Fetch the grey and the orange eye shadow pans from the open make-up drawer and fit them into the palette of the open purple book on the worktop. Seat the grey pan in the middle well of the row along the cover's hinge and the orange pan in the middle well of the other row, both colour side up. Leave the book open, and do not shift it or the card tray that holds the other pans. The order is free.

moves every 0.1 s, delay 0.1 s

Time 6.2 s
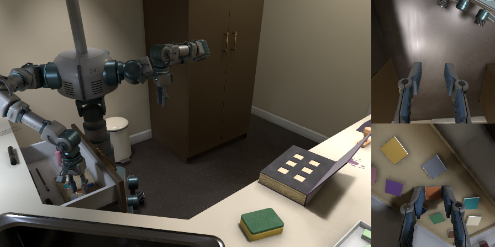C526 R393676468500600500400500507031e326582488 L471616543500600500452500588036e513573610

hold
R499500501
R499499501501500500490
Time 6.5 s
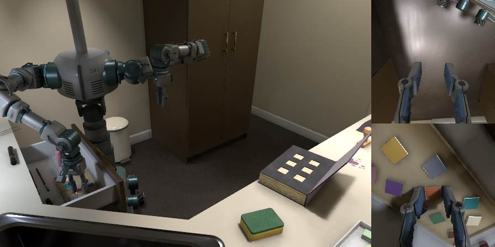C526 R393676468500600500400500507031e326582488 L471616543500600500452500588036e513573610

hold
R499498501500500500500
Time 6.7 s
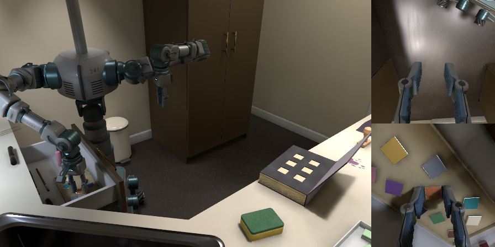C526 R393676468500600501400500507026e326582488 L471616543500600500452500588036e513573610

hold
hold
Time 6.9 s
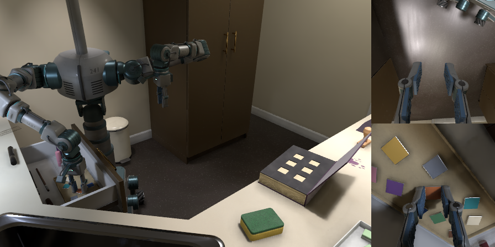C526 R393676468500600500400500507025e326582488 L471616543500600500452500588036e513573610

R499493501
R499488501
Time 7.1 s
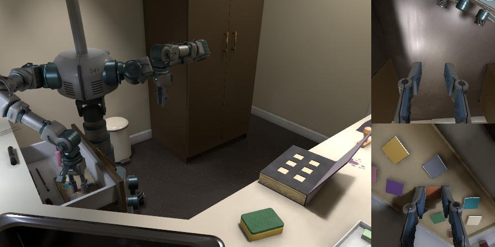C526 R393675468499600500400499507025e325582488 L471616543500600500452500588036e513573610

R499490501 Le506518490
Le511533484
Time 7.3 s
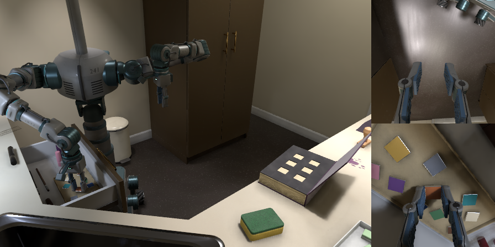C526 R393673468500600500400500507025e325581488 L471616543500600500452500588036e513573610

Le510533484
Le507526486
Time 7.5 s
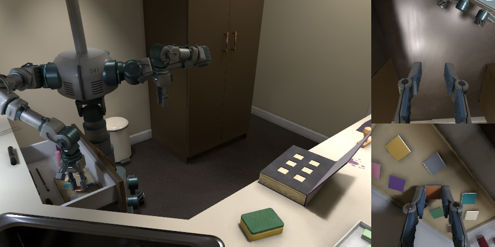C526 R393673468500600500400500507025e325580489 L471616543500600499452500588036e516583605

Le505519489
Le503513490
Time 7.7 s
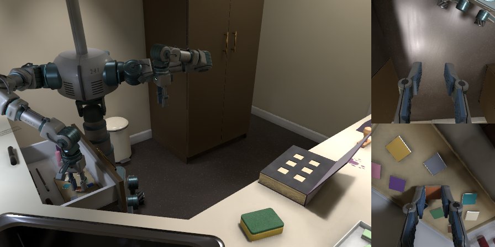C526 R393673468500600500400499507025e325581489 L471616543500600500452500588036e517585604

Le503509494
Le502506496
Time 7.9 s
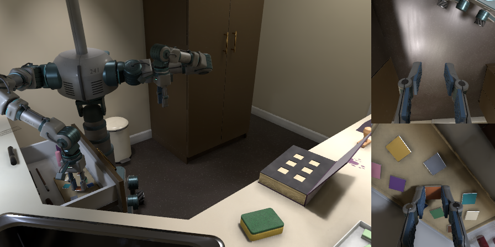C526 R393673468500600500400500507025e325580489 L471616543500600500452500588036e517588602

Le502505496
hold
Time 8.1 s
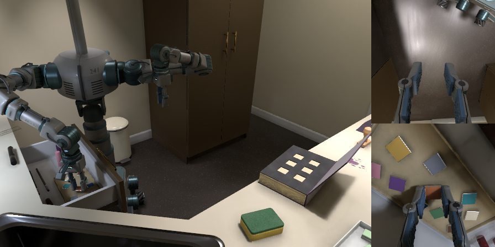C526 R393673468500600500400500507025e325580489 L471616543500600500453500588036e517589601

Le502504498
Re503498501
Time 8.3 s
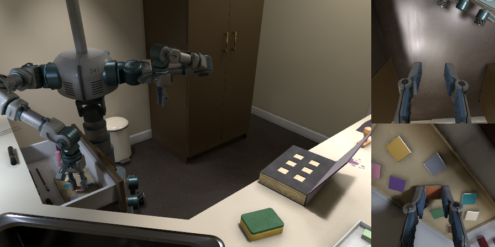C526 R393673468500600500400500507025e325581489 L471616543500600500453500588036e518590601

Le500502500
Le500504499
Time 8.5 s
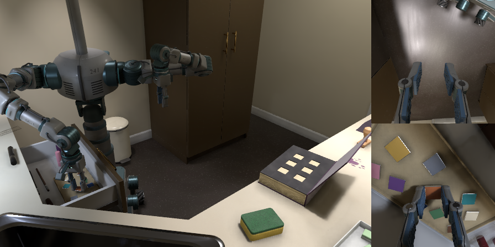C526 R393672468500600500400500507025e325580489 L471616543500600500452500588036e518590601

Le500504499
L499499501500500501500e501504499
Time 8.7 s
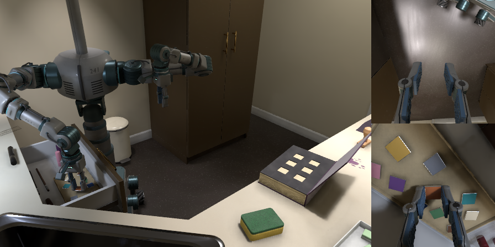C526 R393673468500600500400499507025e325580489 L471616543500600500453500588036e518590601

Le501504499
Le501503497
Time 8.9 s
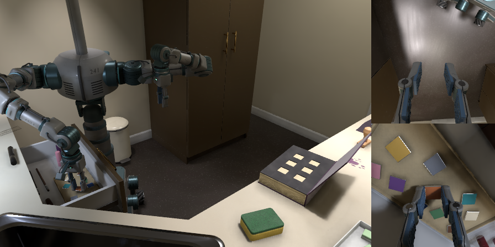C526 R393673468499600500400499507025e325580489 L471616543499600500453500588036e518591601

Le501501497
R499492501500500500490 L496499499
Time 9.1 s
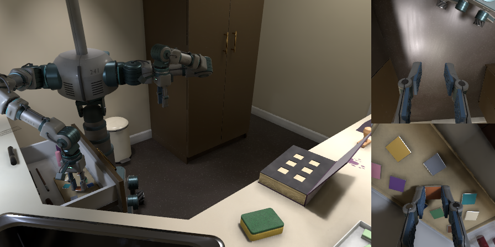C526 R393673468500600500400500507025e325580489 L471616543499600500453500588036e518592601

R499476501 L492500494
R496461501 L487503488e501500477
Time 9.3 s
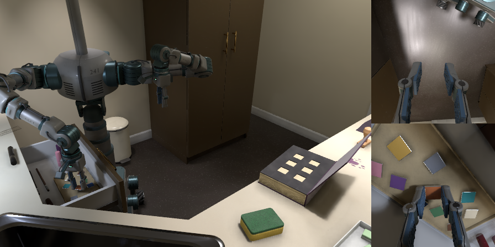C526 R393668468500600500400500507025e324577489 L470616541499600500453500588036e518592598

R491452503 L481505482
R485450506500499500500 L475507476
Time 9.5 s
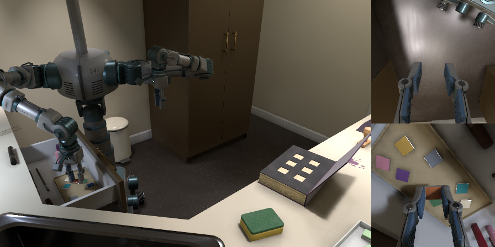C526 R391658468500600500400500507025e321571490 L466618537499600500453500588036e518592590

R476452509500497500500e475472510 L470509469e496479458
R470455511501496500500e470473512 L467509465e492469459
